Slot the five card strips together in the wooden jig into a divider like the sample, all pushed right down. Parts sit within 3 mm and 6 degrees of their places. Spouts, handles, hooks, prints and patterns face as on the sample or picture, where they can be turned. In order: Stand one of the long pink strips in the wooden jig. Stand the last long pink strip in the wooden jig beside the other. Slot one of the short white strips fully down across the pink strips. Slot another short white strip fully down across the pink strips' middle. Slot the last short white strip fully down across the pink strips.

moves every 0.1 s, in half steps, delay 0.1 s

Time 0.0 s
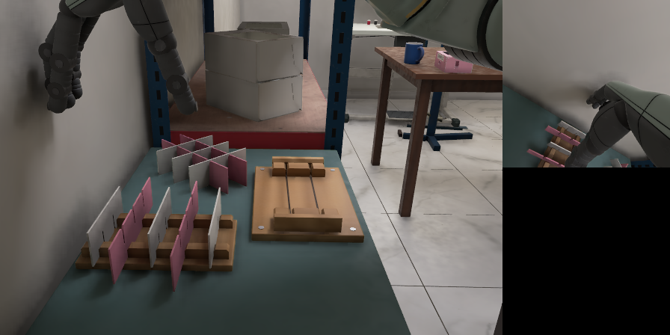C523 R465529364500600500401500511115t519487648i527625649m505626650r484626645e570511381

hold
B497500500
B489500500
B478500500
B467500500
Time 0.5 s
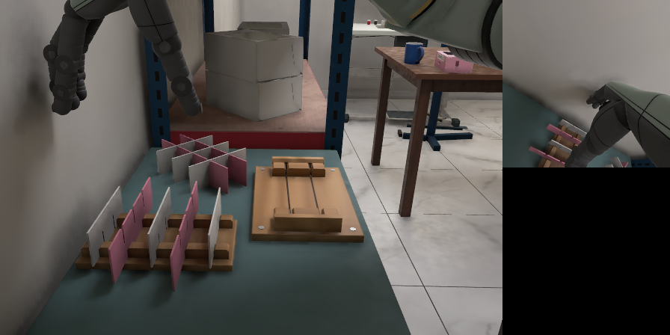C523 R468529363501600500401501511115t519487648i527625649m505626650r484626645e574511380

B458500501
B451500501
B446500501
B444500500
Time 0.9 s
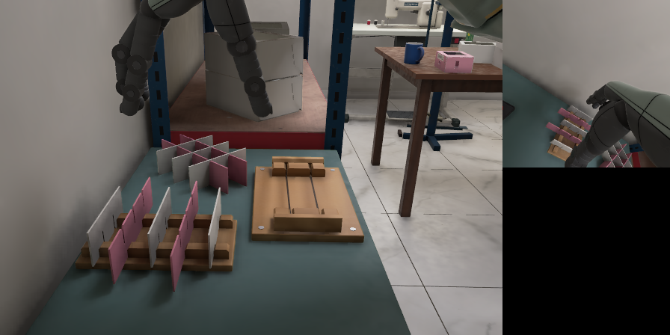C523 R487529361500600500401500511115t519487648i527625649m505626650r484626645e589511379

B444500500
B446500500
B450500501
B456500501
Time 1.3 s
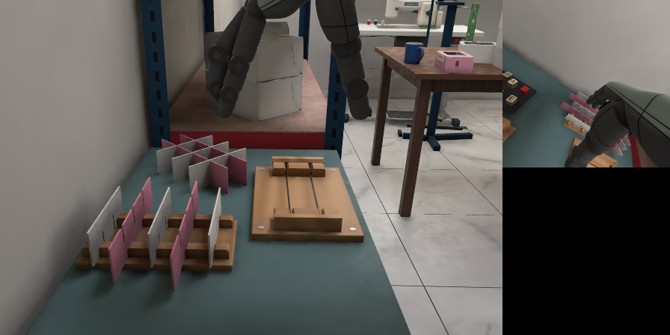C523 R512528358500600500401500510115t519487648i527625649m505626650r484626645e614511376

B465500500
B475500500
B485500500
hold
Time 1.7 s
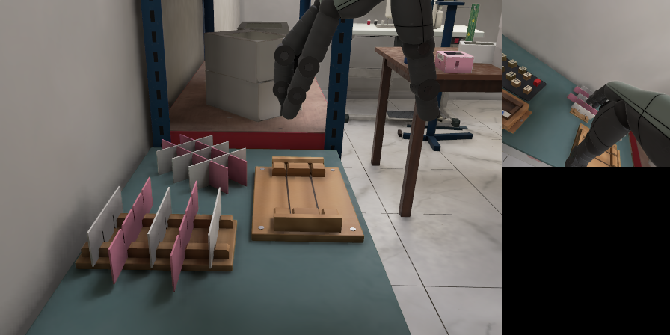C523 R526528357500600500401500510115t519487648i527625649m505626650r484626645e630511375

hold
hold
hold
hold
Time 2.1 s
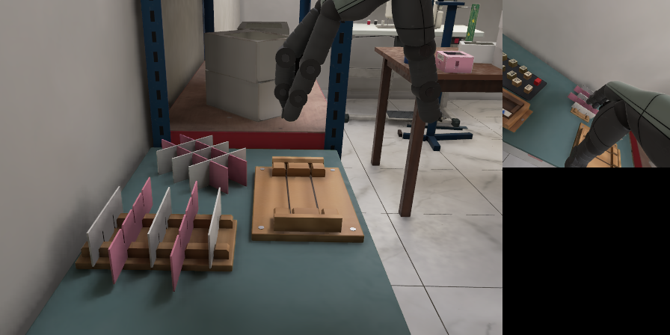C523 R526529357500600500401500510115t519487648i527625649m505626650r484626645e631511374

hold
hold
Ri501500500m501500500r500482501
Ri503500500m502500500r500449490
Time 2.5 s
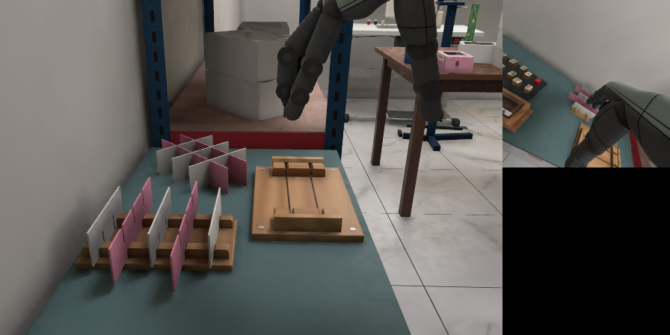C523 R526529357500600500401500510115t519487648i527625649m505626650r484626646e631511374

Rm503500500r502426457
Rr503443438
Rr503475447
hold
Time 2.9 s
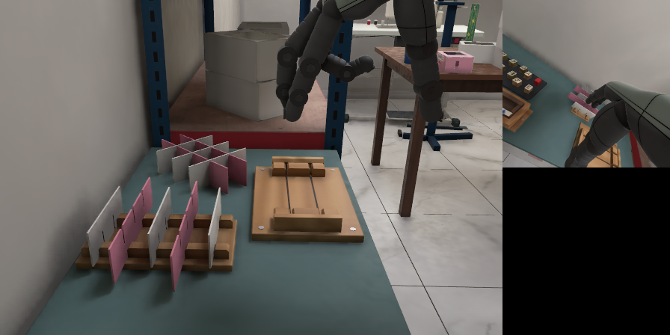C523 R526529357500600500401500510115t519487647i530625649m508626650r486548595e631511374

Rr500501492
Rt500501500i500496501m500499500
R498500501t500504501i500493501m500496500r500500499
R496502500t500507501i500490501m500492500
R487508501501500502500t500510501i501490500m500490500
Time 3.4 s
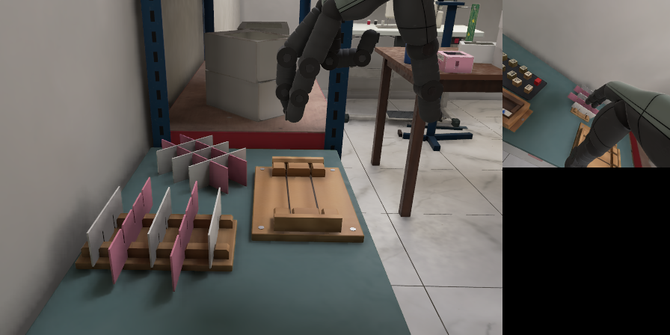C523 R526529357500600500401500510115t520489648i530621650m508624650r486549580e631511374

R477514503t500511500i501490499m500489500
R474516505500498504500t500511500i500490500m500489500
R469516505t500511500i500490500m500489500
R469518505500500504500t500511500i500489500m500489500
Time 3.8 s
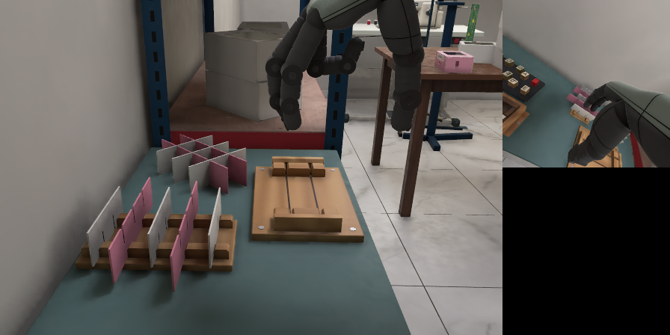C523 R521532357498600500400498509086t520503649i531606650m508610650r487549580e629511374

R469518505500500504500t500511500i500489500m500489500
R471518504500500504500t500511500i500489500m500489500
R469516505501498506500t500510500i500489500m500489500
R469516505t500510500i500489500m500489500
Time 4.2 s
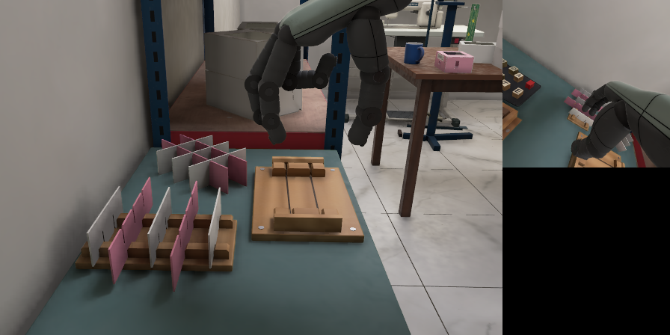C523 R515535358496600500401496509062t520515649i531594650m508597650r487549580e627511374

R471518504500500504500t500509500i500489500m500489500
R471518504500500504500t500509500i500489500m500489500
R469518505501498506500t500510500i500489500m500489500
R469516505t500510500i500489500m500489500
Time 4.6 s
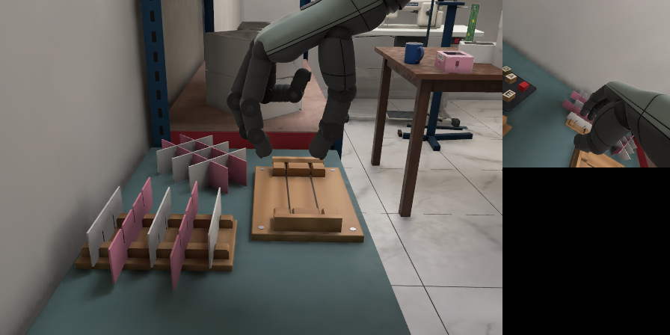C523 R508539359493600500401493508037t520526649i531580650m508584650r487549580e624510373

R469516505500500504500t500511500i500494500m500489500
R469518505500500504500t500511500i500495500m500495500
R471518504500500504500t500504499i500498499
R469516505501498506500t501510497i499493498m500494498r500500498
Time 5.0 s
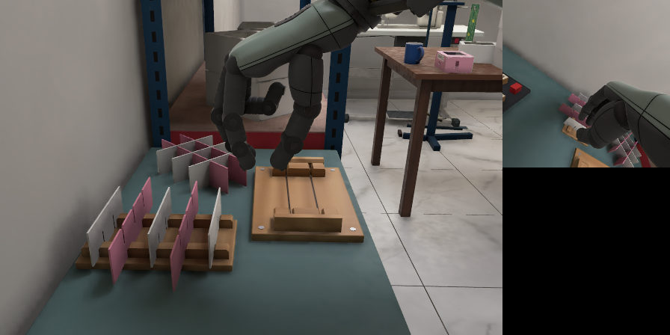C523 R501543361490599500401490508013t520539649i531570650m508571650r487549580e620510373

R469518505t500501500i500499500m500497500r499500500
R472518506502500504500t500503499i500499500m500498499r499500500
R471516504501500506500t501513496i499494498m499495497r500500498
R469518505t499499500i500502500m500501500r501500500
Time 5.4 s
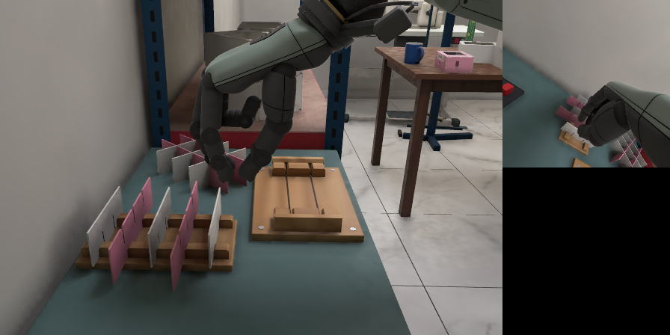C523 R494547362487599501401487507004t520544648i531567650m508568649r486549579e616509373

R469518505500498504500t499500500i499500500m500499500
R469516505500498504500t500506498i499497499m500497499r500500498
R471516504500500504500t502516494i499492497m500492496r500500496
R473518503500500504500t502513496m500494498
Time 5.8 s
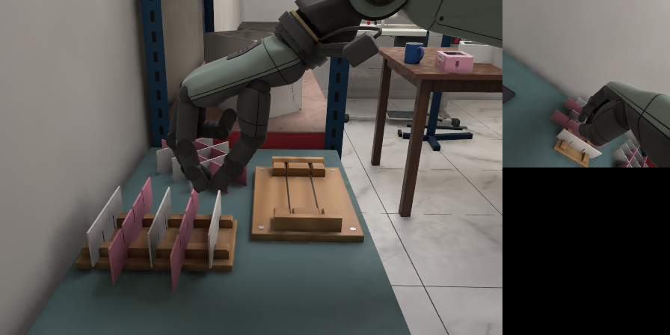C523 R487551363483599501402483506000t520548646i530565649m508566648r487549579e612508373

R474516505500498504500t499492504i501505502m500505503r500500503
R477512503502498504500t499491504m500506503
R482510504502500504500
R486508502
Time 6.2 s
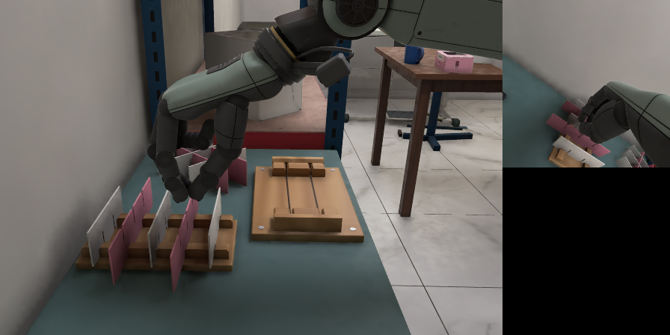C523 R481555364481598501402481505000t519547648i531567650m508567649r487548578e607507373

R490504502
R496502500
hold
R500500500
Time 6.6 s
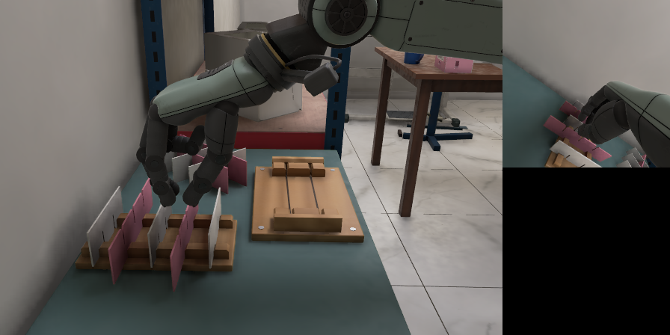C523 R478556364480598501402480505005t519544649i531569650m508569650r487549579e606507373

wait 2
R501510502
R502520504499498503500
R502528504
R501534502500500500500
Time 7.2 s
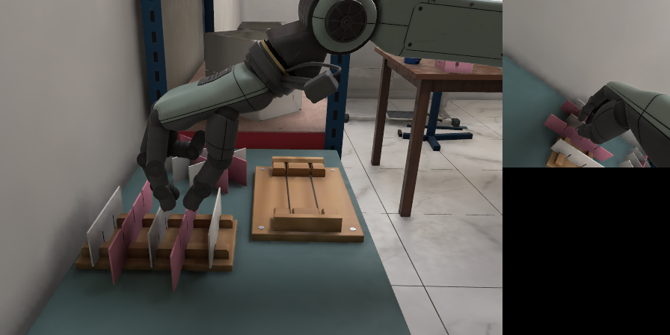C523 R479558364479598501402479504005t519544649i531569650m508569650r487549579e606507373

R500536500
R500532500
R500522500
R500512500
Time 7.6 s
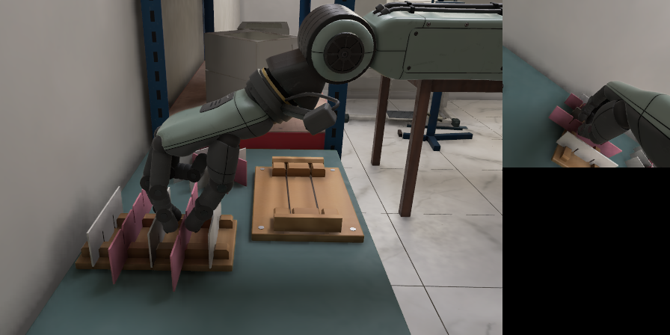C523 R479566365479598501402479504005t519544649i531569650m508569650r487549579e606507373

hold
hold
R502500499
hold
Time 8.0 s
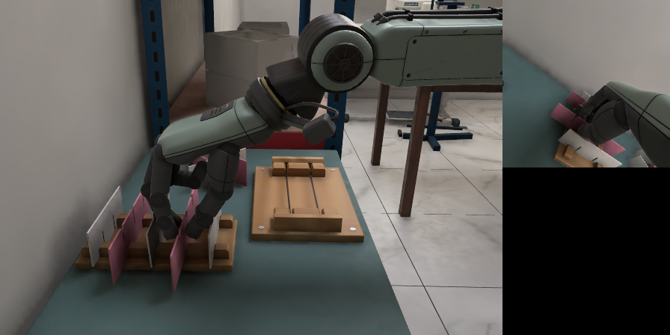C523 R479567365479598501402479504005t519544649i531569650m508569650r487549579e605507373

hold
hold
hold
Rt500505500i500495500m500496500
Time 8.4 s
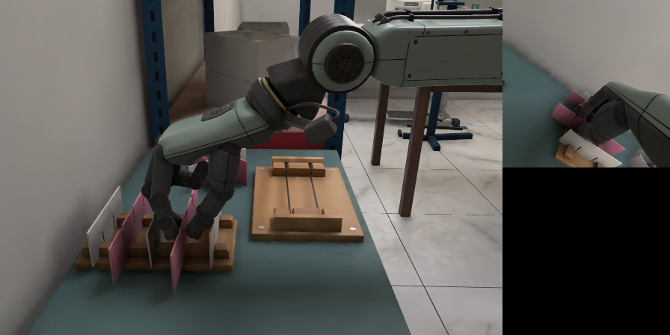C523 R479567365479598501402479504005t519544649i531569650m508569650r487549579e606507373

Rt500507500i500494500m500495500
R500496500i500494500m500495500
R500486500t501504498i499497498m500499499
R504470505t502512495i498494497m500496497r500500498
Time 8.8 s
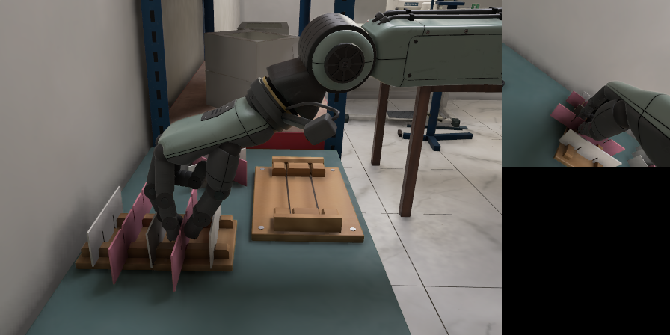C523 R479567365479598501402479504000t519547650i531565651m508566651r487549579e606507373

R514446511t502519493i498492496m499493496r500500496
R533438525501500497500t503520492i498491496m499492496
R556446543503500497500r500500496
R575464556502500495500r500500497
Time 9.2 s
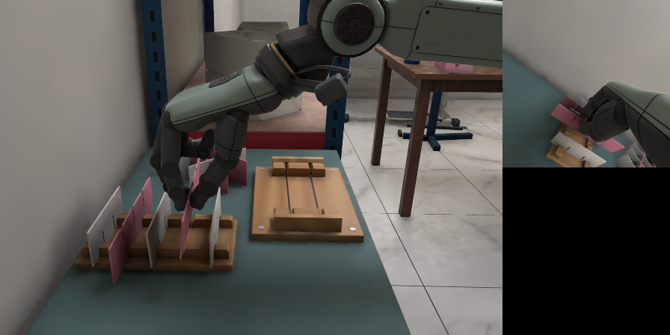C523 R482557367480598501402480504000t519549648i531564650m508565650r487549576e610508374

R585482563502500495500i498490497r500500497
R586494565504500494500r500501497
R585500563504500494500
R581504560503502492500t502518493r500501497
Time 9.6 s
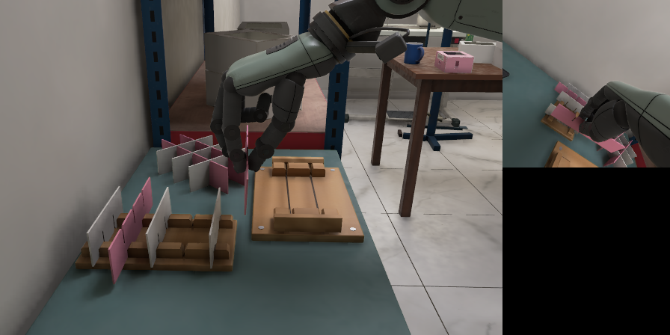C523 R500552380483598503402483504000t519549648i531564650m508565649r487549572e625510376

R575510556503502492500
R563514549504500494500i498491496r500501497
R552520538
R539520529503500497500
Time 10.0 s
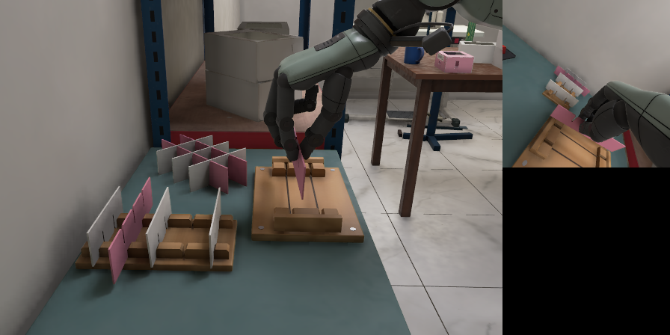C523 R517553392487599505401487504000t519549648i531564650m508565649r487550569e638511374

R527518521r500501499
R516514512
R507508506
hold
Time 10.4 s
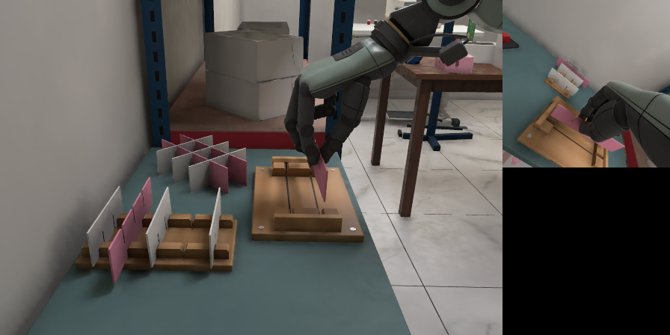C523 R524557397488599506401488504000t519549648i531564650m508565649r487551567e643510372

hold
R500500500
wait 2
R501506497502506499500
R502510495504512500500
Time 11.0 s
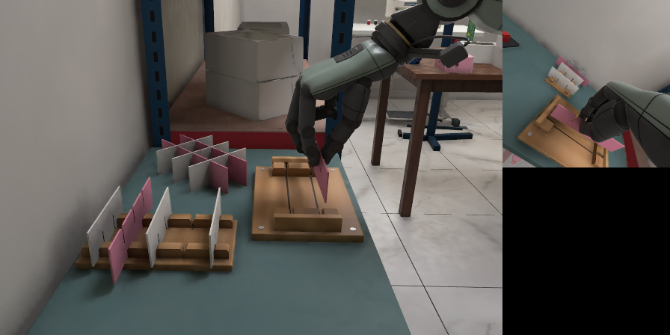C523 R524557398488599506401488504000t519549648i531564650m508565649r487552567e643510372

R502512495
R501514497
R500516500
R500514500
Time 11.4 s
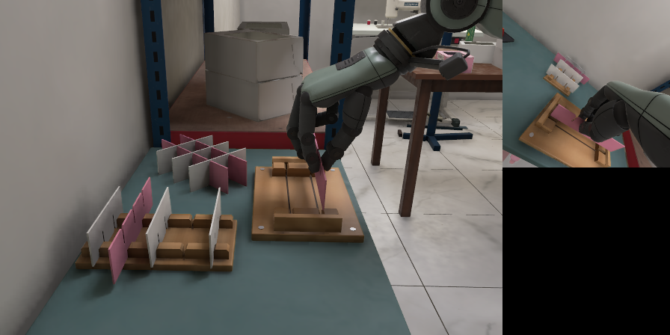C523 R524561397489599509401488509000t519549648i531564650m508565649r487552567e644510372

R499512498
R498512496
R499512498498500501500
R501512502496500502500
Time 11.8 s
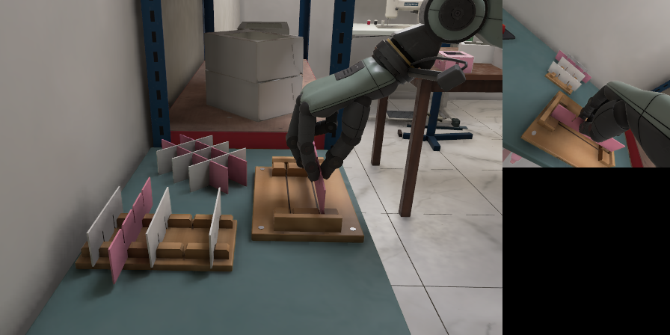C523 R524563397489599509401488509000t519549648i531564650m508565649r487552567e644510372

R502512504494500501500
R502512504491500500500
R500512504
R499510503496500500500
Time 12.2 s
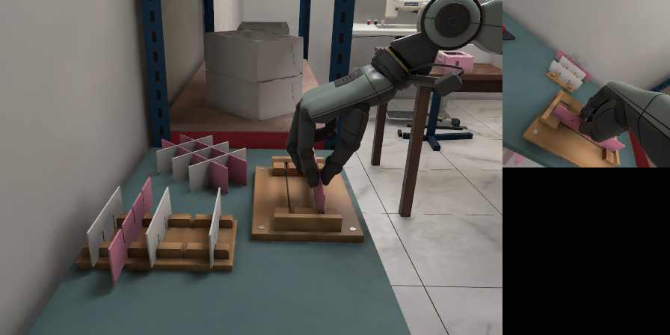C523 R524566397488599504401488509000t519549648i531564650m508565649r487552567e644510372

hold
hold
Rt502514496i499493498m500493497
Rt501505499i500498499m500498499
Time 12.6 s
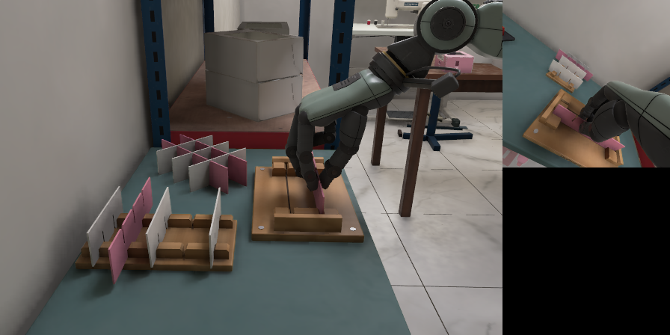C523 R524567397488599502401488510000t519549648i531564650m508565649r487552567e643510372

Rt500499500i500501500m500501500
hold
Ri499501500m500501500
Rt500500499m500501500
Rt500497500i500503500m500503500
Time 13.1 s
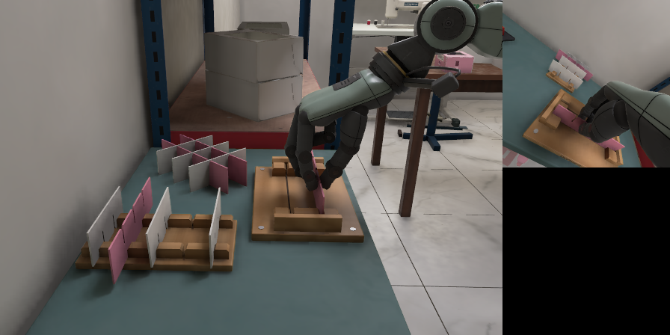C523 R524567397488599502401488510000t519547649i531565650m508567650r487552567e643510372

Rt500495500i500505500m500504500
Rt500496500i500504500
Ri500503500m500501500r500498505
Rt501499500r500499506
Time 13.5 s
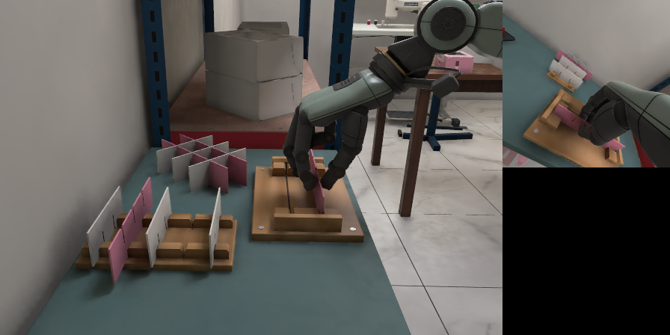C523 R524567397488599502401488510008t518543648i530570650m508571650r487552567e643510372

Rr500499508
Rr500499507
hold
Rr500499504
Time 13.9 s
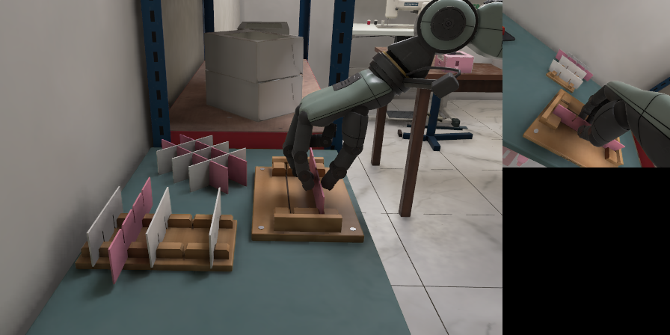C523 R524567397488599502401488510009t519542648i531571650m508571650r487550576e643510372

Rt500501500i500498500m500499500
R500492500t500502500
R500480500t501508498i499496499m500496499r500500498
R494464496t500499500i500499500m500501500r500499500
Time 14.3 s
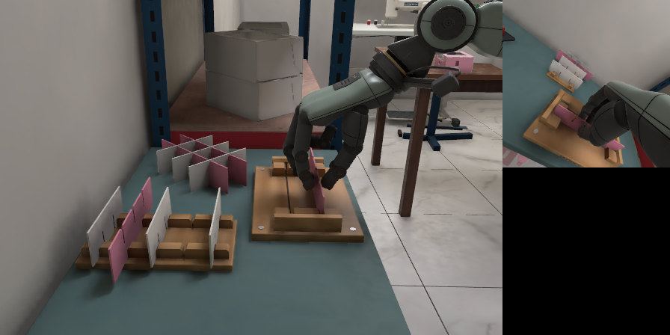C523 R524566397488599502401488510008t519543648i531569650m508570650r487549580e643510372

R481452491t501505499i500497499m500497499r500500499
R456460480501498502500t500497501i501501500m500501500r500500501
R433476468499498503500t500502500i500499500m500498500
R419492461499498503500t499497501i500502501m500501501
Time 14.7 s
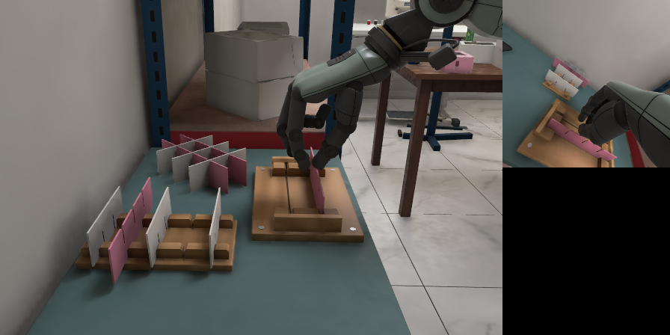C523 R519558395487599502401487509001t520547648i531567649m508568649r487548579e640511374

R413498458500498504500
R412498456500498504500i500501500
R410498455500498504500t500499500
R411500457498498505500
